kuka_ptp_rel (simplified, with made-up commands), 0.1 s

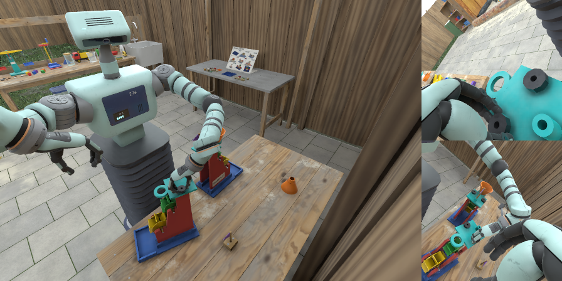R joints 80 76 -42 86 -94 121 96, 437 -282 561, -9 -3 -100, 9 100 -3, 34, tips 13 16 104, 20 63 105, 6 62 105. L joints 78 23 -63 66 136 -90 -42, 469 -51 307, 0 -2 -100, 50 87 -1, 25, tips 15 -20 105, 21 -57 106, 5 -57 106. Torso joints 316. Base. Camera 886 -314 867, -57 58 -59, 73 69 -3

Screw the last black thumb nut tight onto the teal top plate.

R: GRIP(33.8)
L: GRIP(29.6)
L: SET_thumb({thumb_x -0.1, thumb_y 1.4, thumb_z 1.0})
L: SET_index({index_x 0.0, index_y -1.6, index_z 0.7})
L: SET_middle({middle_x 0.0, middle_y -1.7, middle_z 1.0})
